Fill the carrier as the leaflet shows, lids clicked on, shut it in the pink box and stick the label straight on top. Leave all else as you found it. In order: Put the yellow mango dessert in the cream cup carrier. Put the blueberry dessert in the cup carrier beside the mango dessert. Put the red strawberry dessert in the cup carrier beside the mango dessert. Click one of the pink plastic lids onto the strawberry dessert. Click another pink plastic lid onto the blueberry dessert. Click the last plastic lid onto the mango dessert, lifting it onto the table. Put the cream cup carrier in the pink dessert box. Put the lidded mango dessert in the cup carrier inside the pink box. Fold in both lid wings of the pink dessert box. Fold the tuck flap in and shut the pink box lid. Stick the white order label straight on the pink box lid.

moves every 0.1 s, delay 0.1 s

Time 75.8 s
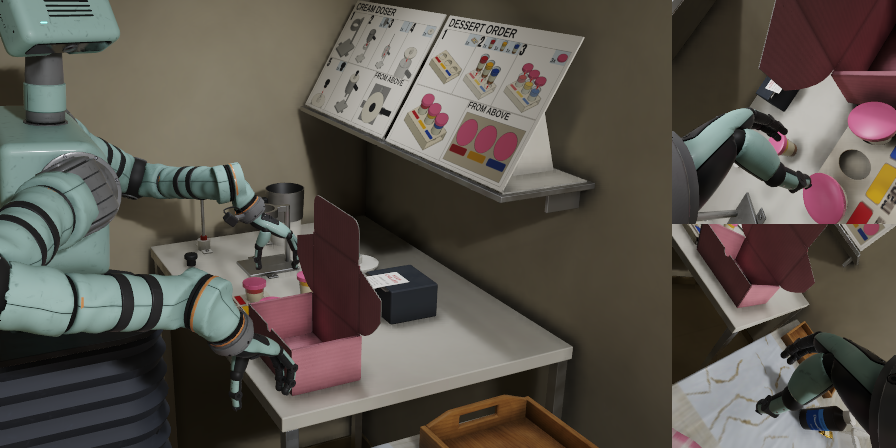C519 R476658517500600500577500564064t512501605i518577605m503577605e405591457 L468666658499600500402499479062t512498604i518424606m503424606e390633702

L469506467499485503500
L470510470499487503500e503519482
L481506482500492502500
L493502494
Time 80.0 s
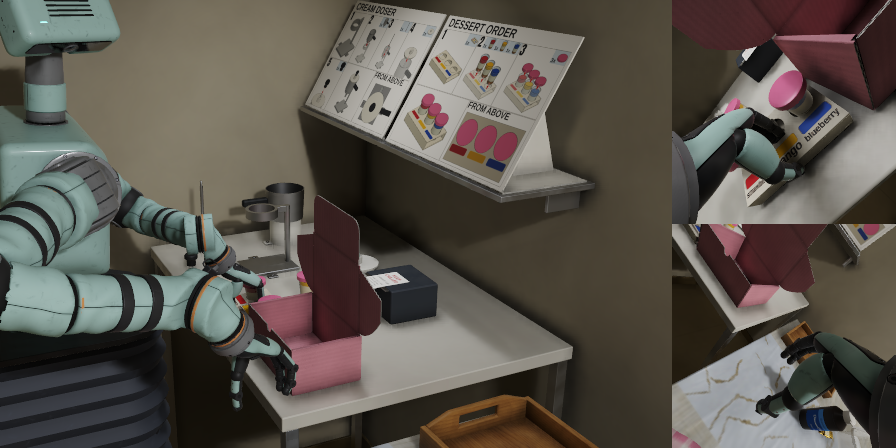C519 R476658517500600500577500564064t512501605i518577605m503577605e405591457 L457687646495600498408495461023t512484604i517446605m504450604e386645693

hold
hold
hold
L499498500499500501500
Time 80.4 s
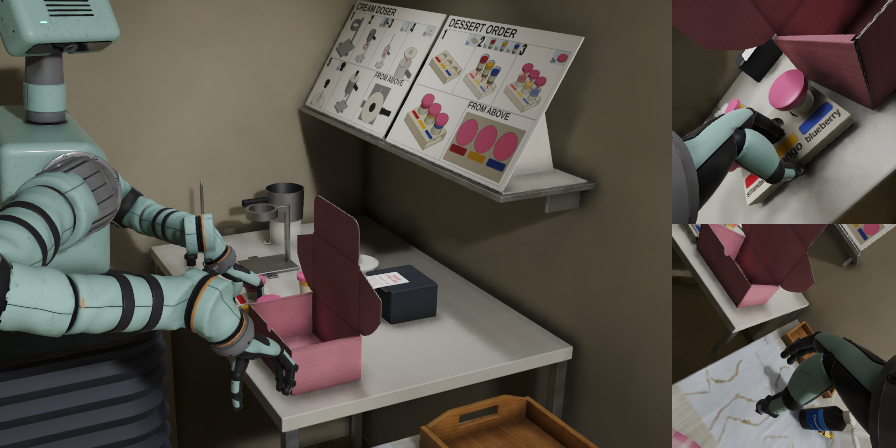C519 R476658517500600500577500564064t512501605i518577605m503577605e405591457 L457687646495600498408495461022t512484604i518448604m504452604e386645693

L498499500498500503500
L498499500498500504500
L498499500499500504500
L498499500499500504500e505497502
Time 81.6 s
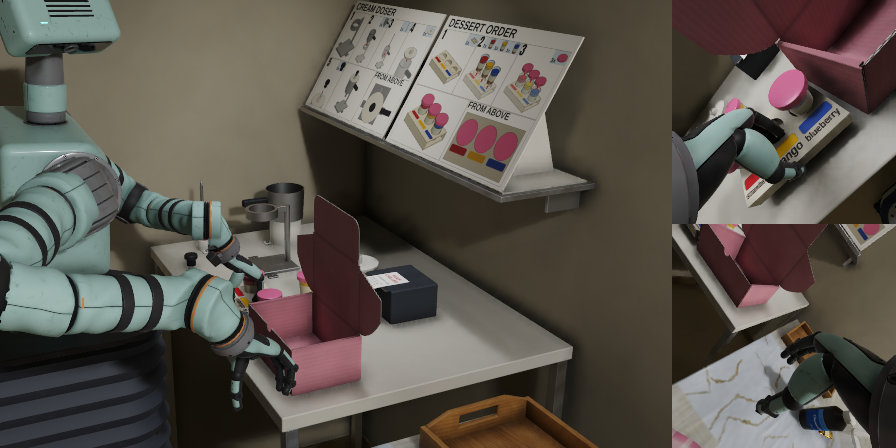C519 R476658517500600500577500564064t512501605i518577605m503577605e405591457 L456678646486599494409484461022t513484604i518448604m503451604e390642694

L499460501
L499459501
L499462501
L499476500
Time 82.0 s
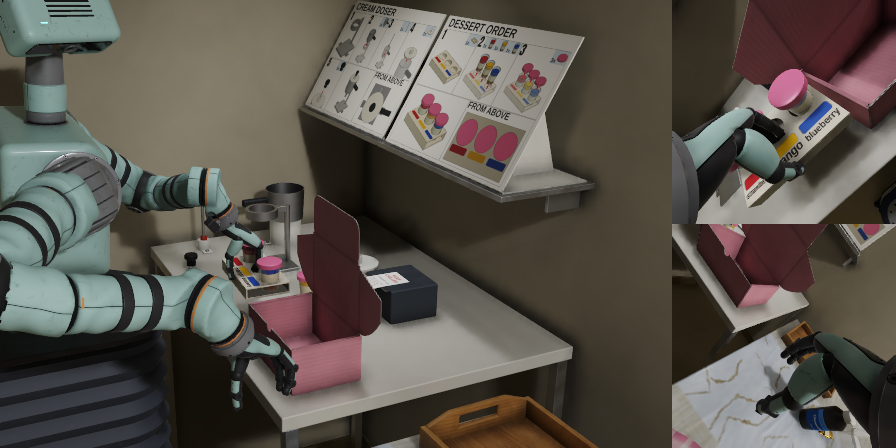C519 R476658517500600500577500564064t512501605i518577605m503577605e405591457 L456662646486599494409485461022t513484604i518448604m503451604e396635697

L499491500t501482496i500508498
hold
hold
hold
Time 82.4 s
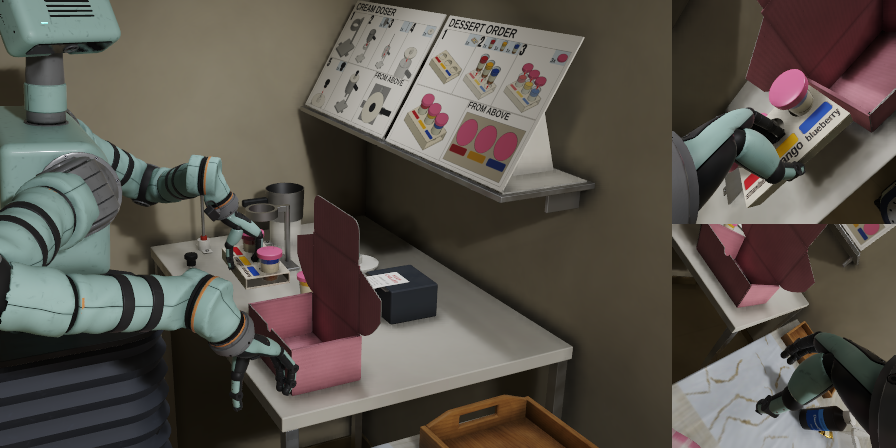C519 R476658517500600500577500564064t512501605i518577605m503577605e405591457 L456660646486599494409484461022t513484604i518447605m503451604e398634697

L499498501e501496502
R499493500e500495499 L499493500e503482507
R499485500e501487498 L499485500e504465509
R498478500e501480498 L499477501e503455509
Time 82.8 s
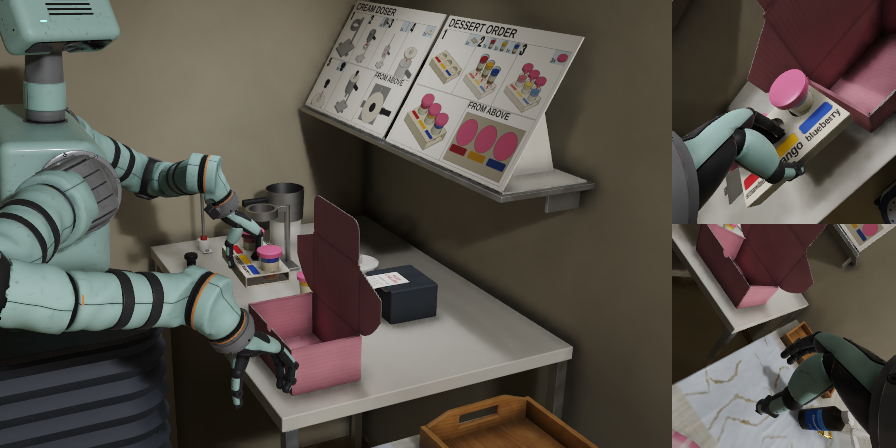C519 R476655517500600500577500564064t512501605i518577605m503577605e405589457 L456657646486599494409484461022t513484604i518447605m503451604e399625700

R498474500e501476498 L498473501e503454507
R498474501e501477498 L498474500e502459505
R499476501e501479498 L499476500t500482495m500503499e501463503
R499479501e501479498 L499478501e500466502
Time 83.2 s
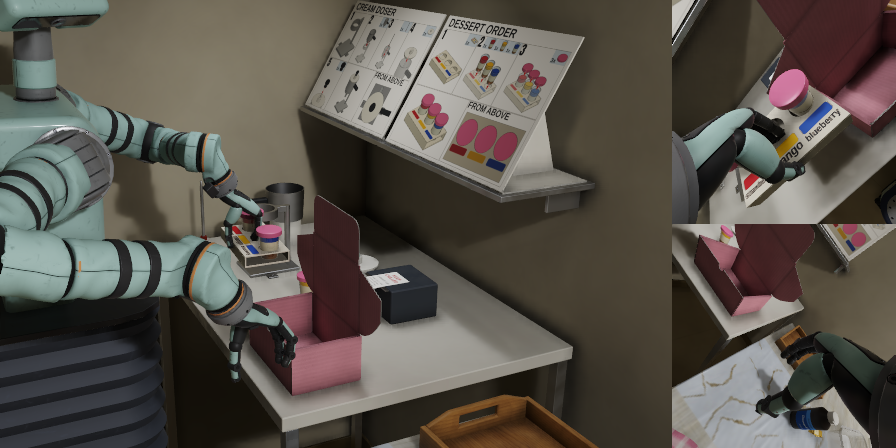C519 R476644517500600500577500564064t512501605i518577605m503577605e406578456 L456646646486599494409485461022t513484604i518447605m503451605e400606702

R499481500e502481498 L499481501e499468502
R499484500e502483499 L499485501e499471501
R499490501e503488499 L499491501e499478501
Le500489501
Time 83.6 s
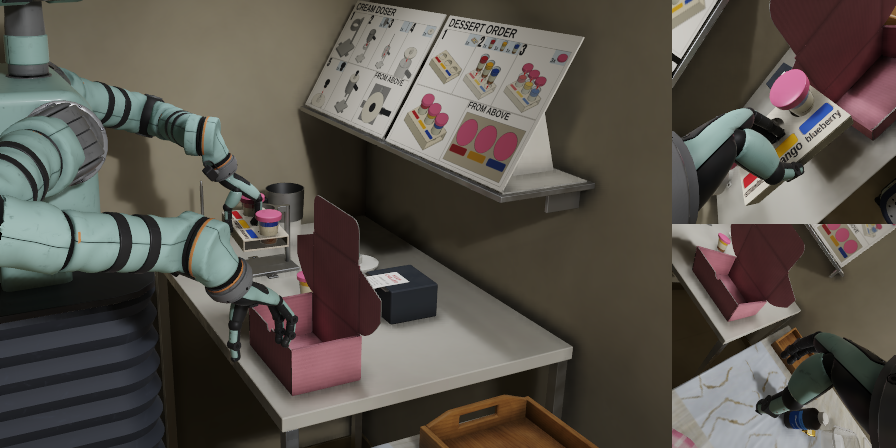C519 R476638517500600500577500564064t512501605i518577605m503577605e407571456 L456640646486599494409484461022t512484604i518447605m503451605e400594703

hold
hold
hold
L501498498
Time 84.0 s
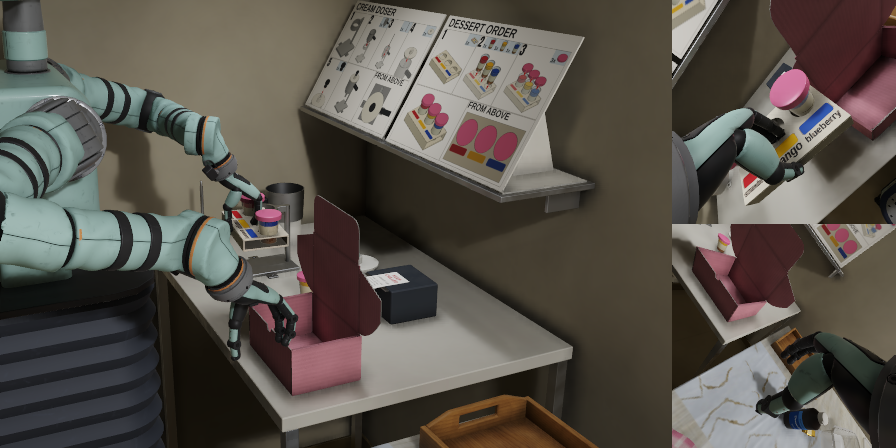C519 R476638517500600500577500564064t512501605i518577605m503577605e407571456 L456640646486599494409484461022t512484604i518447605m503451605e400593703

L508504482
L516511466500499500500
L520514459500498499500
L521514458
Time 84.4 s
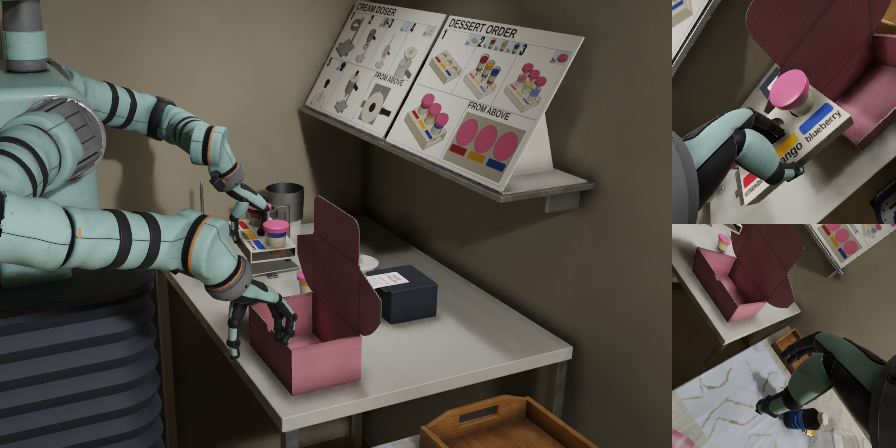C519 R476638517500600500577500564064t512501605i518577605m503577605e407571456 L462645633485599494410484460022t512484604i518447605m503451605e411598692

L520514458500499499500
L520513458
R498498501 L519513459500499499500t502482496m500503499
L519514459499498499500
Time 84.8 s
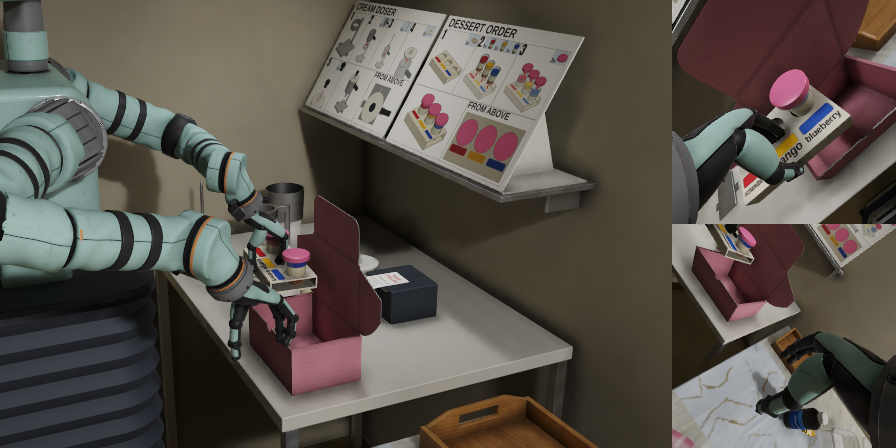C519 R476638517500600500577500564064t512501605i518577605m503577605e407571456 L472652615485599494411484458022t512484604i518447605m503451605e422603674

L520514459
L519513462500499498500
L511507477
L502500493
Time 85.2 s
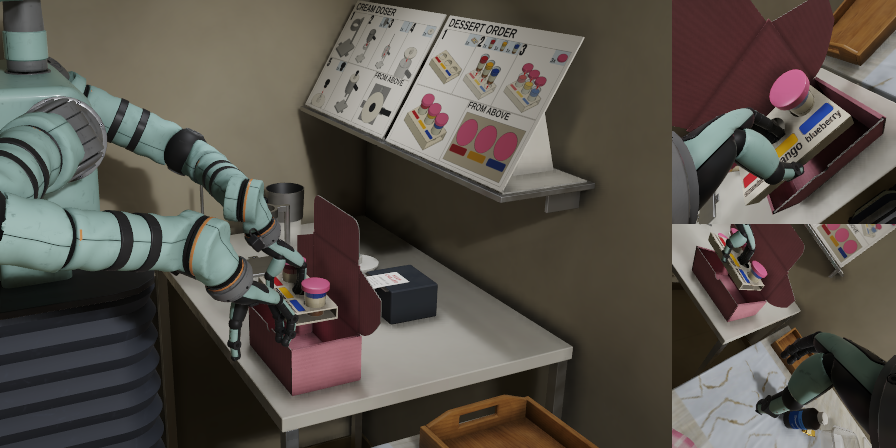C519 R476638517500600500577500564064t512501605i518577605m503577605e407571456 L480658599486599494411484456022t512484604i518447605m503450605e427605657

L498498500499500499500
L498498502
hold
hold
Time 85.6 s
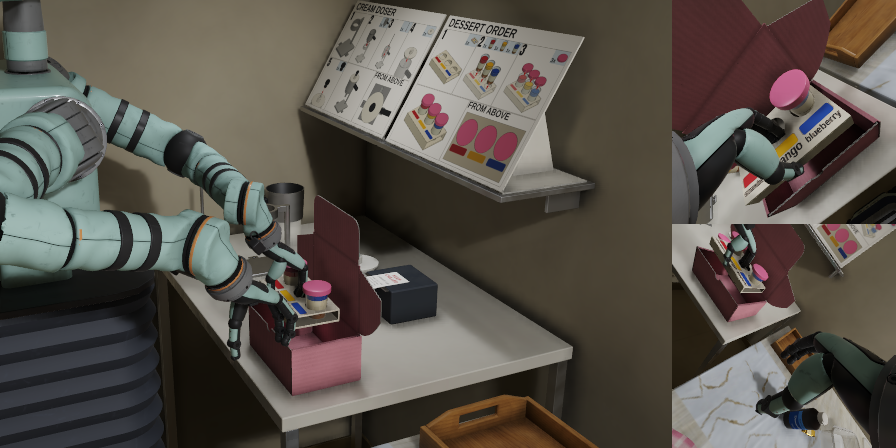C519 R476638517500600500577500564064t512501605i518577605m503577605e407571456 L480658600486599493411484456022t512484604i518447605m503450605e427605657

L502506501
L505515503
L504520503
L501524503t503482496
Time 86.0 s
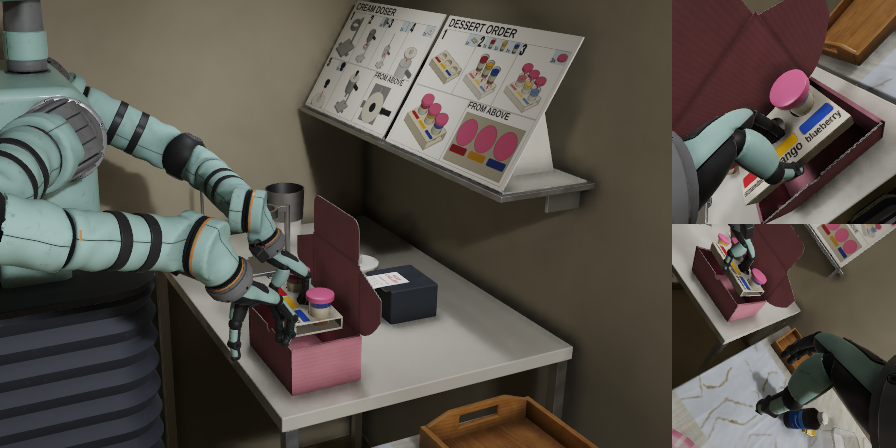C519 R476638517500600500577500564064t512501605i518577605m503577605e407571456 L482665600486599493411484457022t512484604i518447605m503450605e426607656

L499526502
L499526501
L499525500
L499523501
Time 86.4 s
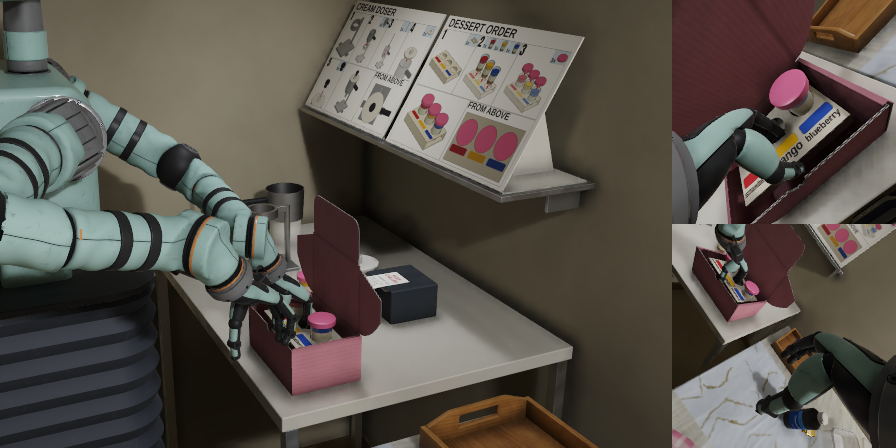C519 R476638517500600500577500564064t512501605i518577605m503577605e407571456 L482677600486599493411484456022t513483604i518447605m503451605e424612652

L499518500
L499513501
L499511501
L499509500
